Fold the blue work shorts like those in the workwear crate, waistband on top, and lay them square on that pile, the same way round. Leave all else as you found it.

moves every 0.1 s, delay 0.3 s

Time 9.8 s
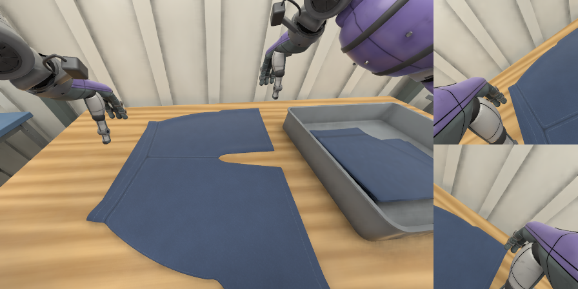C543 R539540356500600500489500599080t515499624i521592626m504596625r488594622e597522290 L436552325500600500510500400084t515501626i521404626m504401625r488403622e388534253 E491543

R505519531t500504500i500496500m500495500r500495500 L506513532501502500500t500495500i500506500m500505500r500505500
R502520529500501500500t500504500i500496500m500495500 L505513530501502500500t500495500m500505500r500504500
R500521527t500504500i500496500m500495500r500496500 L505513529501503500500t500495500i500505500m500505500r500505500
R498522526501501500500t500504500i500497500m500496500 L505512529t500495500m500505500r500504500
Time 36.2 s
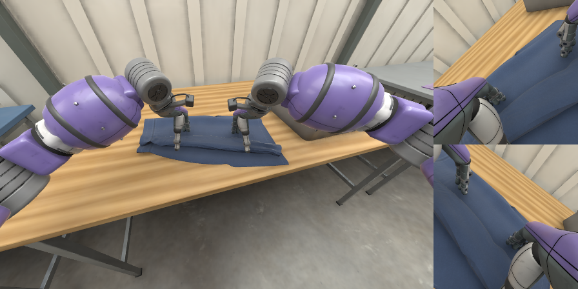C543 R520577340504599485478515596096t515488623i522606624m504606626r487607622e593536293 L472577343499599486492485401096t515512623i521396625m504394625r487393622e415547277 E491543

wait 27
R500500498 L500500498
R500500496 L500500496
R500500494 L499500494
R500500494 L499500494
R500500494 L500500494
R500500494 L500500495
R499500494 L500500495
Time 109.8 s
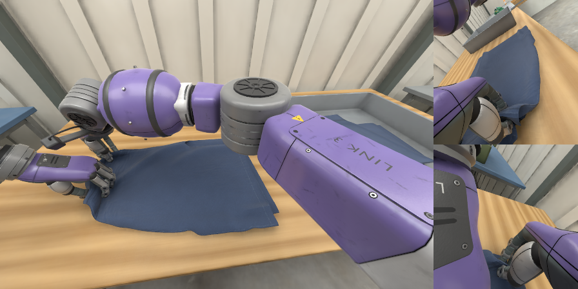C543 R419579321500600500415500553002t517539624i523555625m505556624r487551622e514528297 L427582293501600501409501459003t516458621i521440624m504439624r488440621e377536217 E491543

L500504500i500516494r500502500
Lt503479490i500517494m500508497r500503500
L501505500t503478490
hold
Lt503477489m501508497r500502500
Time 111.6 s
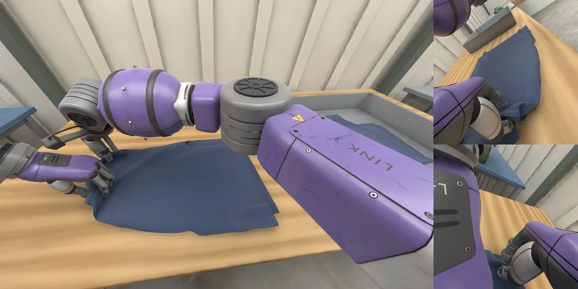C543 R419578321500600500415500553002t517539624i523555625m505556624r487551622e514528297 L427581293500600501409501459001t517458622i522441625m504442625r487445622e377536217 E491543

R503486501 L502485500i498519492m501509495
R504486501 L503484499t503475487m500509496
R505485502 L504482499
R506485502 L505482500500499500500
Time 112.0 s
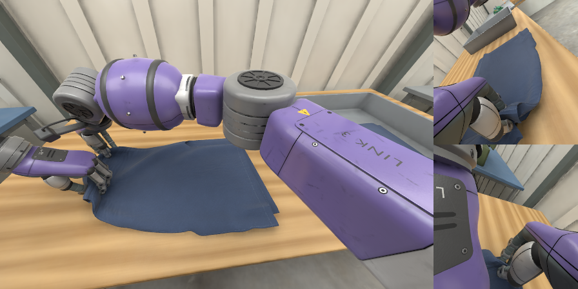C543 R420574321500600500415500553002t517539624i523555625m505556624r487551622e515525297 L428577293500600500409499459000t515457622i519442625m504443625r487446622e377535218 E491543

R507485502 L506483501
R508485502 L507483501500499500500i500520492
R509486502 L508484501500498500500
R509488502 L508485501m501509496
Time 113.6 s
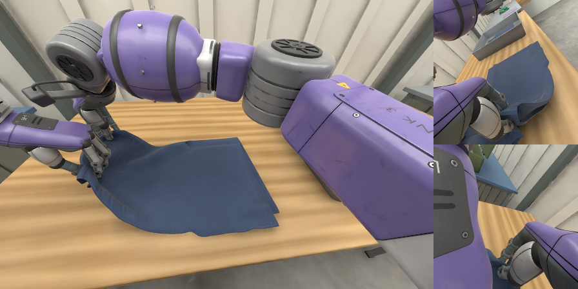C543 R428559323500600500415500553002t517538624i523555625m505556624r487551622e523517300 L436560294499600500411499455000t516458623i526445625m505444625r487447622e378535226 E491543

hold
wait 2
Li497518491
L500499499
R503497501 L503496500i496518492
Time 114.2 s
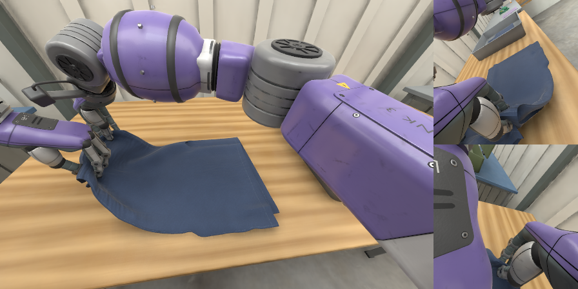C543 R428559323500600500415500553002t517538624i523555625m505556624r487551622e523517300 L436560294499600500411499455000t514457623i523444626m505444625r487447622e378535226 E491543

R507492501500500501500 L507492501i494516493m500510495
R510489502500501501500 L511489502
R512487503 L513488502
R513487503e512489502 L513487503500500501500t504472486
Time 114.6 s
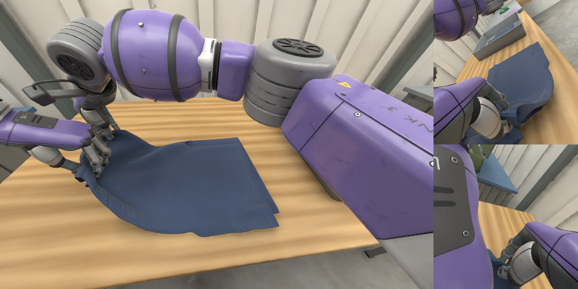C543 R429558323500600500415500553002t517538624i523555625m505556624r487551622e523517300 L436559294499600500411499455000t515458623i526446625m505444625r487447622e378535226 E491543

R514487503500500501500 L514487503
R515486503500501501500 L516486503
R516486503500501501500 L517487503500500501500r500503499
R517486503499501501500 L517487504
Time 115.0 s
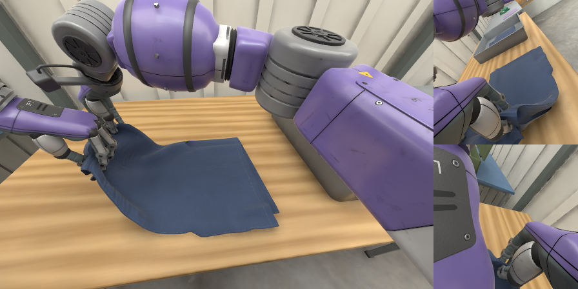C543 R434554324499600500416500554002t517539624i523555625m505556624r487551622e528514301 L442554295499600500411499455000t515458623i526446625m504444625r487447622e380536232 E491543

R519487504499501501500 L519487505499500501500e507494521
R520488504500501502500 L520488505499500501500e510493524
R521489504500501502500 L521489504
R522489504499501502500 L522490504500500501500r501502500
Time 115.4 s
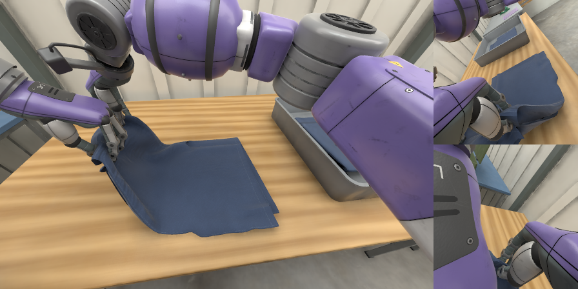C543 R440548325497600499417498555002t517539624i523555625m505556624r487551622e535512303 L448549297498600500411498455000t515457623i526446625m504444625r487448622e382535240 E491543

R524490505499501501500 L524491505500500502500
R527491506499502502500 L526491506500500503500
R528491506499502502500 L527492506
R529492506499502502500 L528492506499500502500
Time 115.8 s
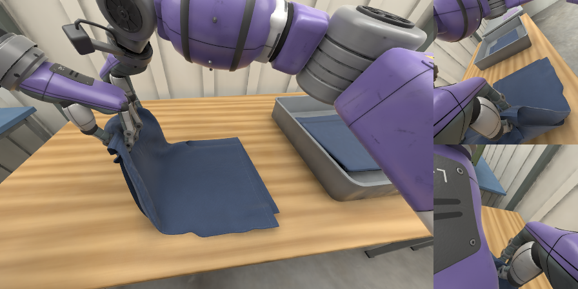C543 R449543327495600499418496557002t516539624i523555625m505556624r487551622e544510304 L457544299496600499411496455000t515457623i526446625m504444625r487449622e387533250 E491543

R531492507499502502500 L529493507499501503500
R533494507499502503500e533501496 L530494507499501503500
R533495507499502503500 L530495507499500503500
R531497507499503503500 L530497506500500503500
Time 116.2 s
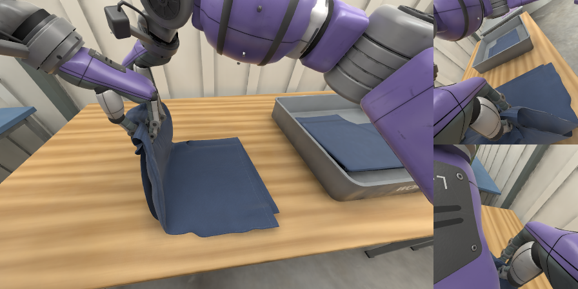C543 R461539329492600498420494559002t516539624i523555625m505556624r487552622e555510304 L468541301492600497411492455000t515457623i526446625m504444625r487449622e394530261 E491543

R531499507498503503500 L530500506500500503500
R533502507498503503500 L531502507499500503500
R533504508499503504500 L531505507499500504500e527491518
R533508508499503504500 L531507507499501504500e526492516
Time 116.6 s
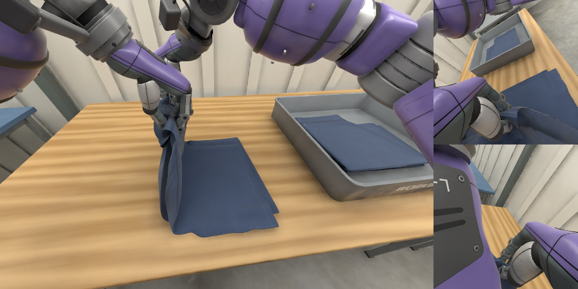C543 R474538332487599497422492562002t516539624i523555625m505556624r487552622e568512302 L481539304487599497411487456000t515457623i526446625m504444625r487449622e404526272 E491543

R533510507498503504500 L530509507499501504500
R532512507498504504500 L529511507499500504500
R531512507498504504500m500491496 L529512506499500504500
R529513506498503504500 L527513505499501504500
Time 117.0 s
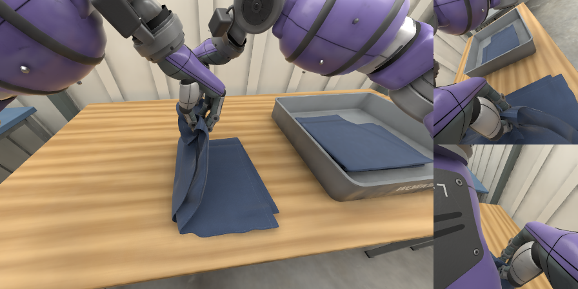C543 R487540335481598496425489566002t516539624i523555625m505556624r487552622e581516298 L493541307482598495412481457000t515457623i526446625m504444625r487449622e416523280 E491543

R528514506498503503500 L525513505500501504500
R526515506498503503500e522508485 L524514505500500504500
R524516505498503503500 L522516505499500504500
R522517505498503503500 L521517504499500503500
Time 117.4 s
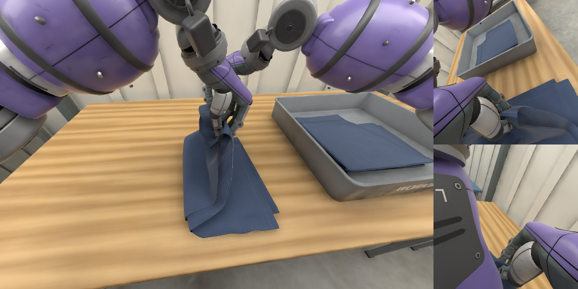C543 R500545338475597494430486570002t516539624i523555625m505556625r487552622e593522293 L505547310475597493413475458000t515457623i526446625m504444625r487449622e427522285 E491543

R521519504498503503500m500491496 L519518504499500503500
R515514503 L513512503
R506505501500501501500 L505505501
hold
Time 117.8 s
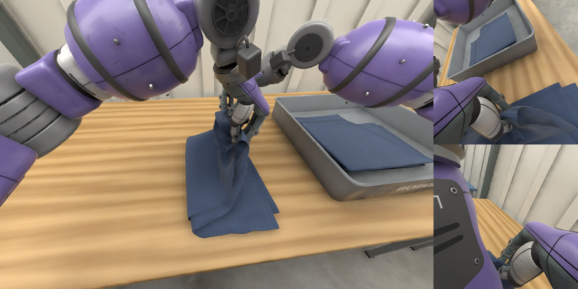C543 R509552340471595492433485573002t516539624i523555625m505556625r487552622e601526287 L514553312470595492414470458000t515457623i526446625m504444625r487449622e437523288 E491543

R499500500500500500500
hold
hold
R502502501 L502502501500501501500
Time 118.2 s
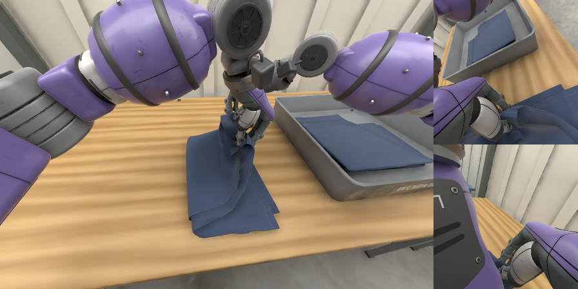C543 R512554341469595492435485574002t516539624i523555625m504556625r487552622e603528285 L516555312469595492415469458000t515457623i526446625m504444625r487449622e441524289 E491543

R505505501499501501500 L505506501
R508509502499502502500 L507509501500500502500
R508511502499502502500 L508510502499500502500
R509513502499502502500 L510512502499500502500
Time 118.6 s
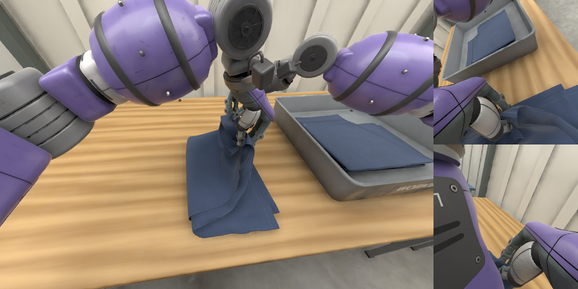C543 R512555341469595492435485574002t516539624i523555625m504556625r487552622e603528285 L516556312469595492415468459000t515457623i526446625m504444625r487449622e441524289 E491543

R511514503499502502500 L511513502500500502500
R512515503498502502500 L512514502500500503500
R512515503498502502500 L512515503499501503500
R512516503498502502500 L512516503499501502500e514502501
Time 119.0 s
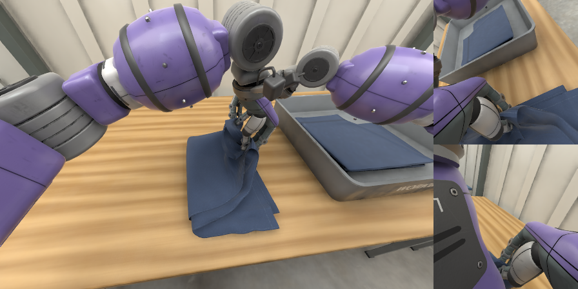C543 R516560342466594491437484576002t516539624i523555625m504556625r487552622e606530283 L520560313466594491416465459000t515458623i526446625m504444625r487449622e445525290 E491543

R512516503499502502500 L511515502500501502500e511497500
R512516503499503502500 L511514502500500503500e513492500
R512515503499503502500 L512514502e514491500
R511515502498502502500 L511514502499500502500e514493500
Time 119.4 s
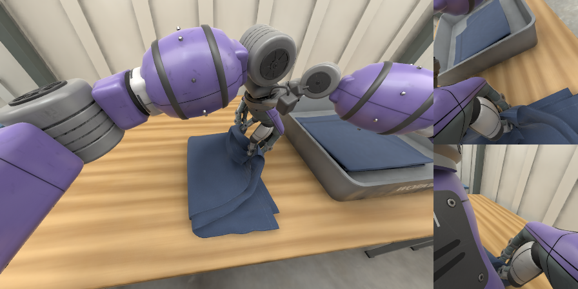C543 R520566343463592490440484578002t516539624i523555625m504556625r487552622e608533280 L524567314463592490416462460000t515458623i526446625m504444625r487449622e451527291 E491543

R510512502498502502500 L509512502499501502500e511493499
R508510502499502502500 L507510502
R507508502 L507508502500500501500
R504506501499501501500 L504506501
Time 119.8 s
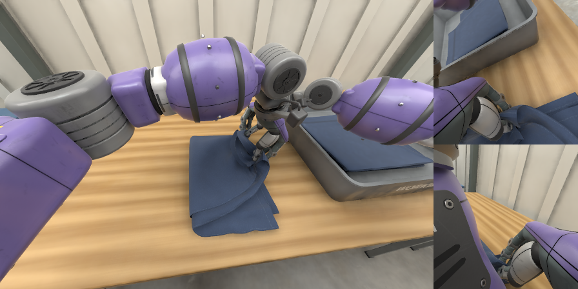C543 R524572344460591489443484580002t516539624i523555625m504556625r487552622e610535277 L528572315459591490418459461000t515458623i526446625m504444625r487449622e457524291 E491543

hold
hold
R500500500
hold
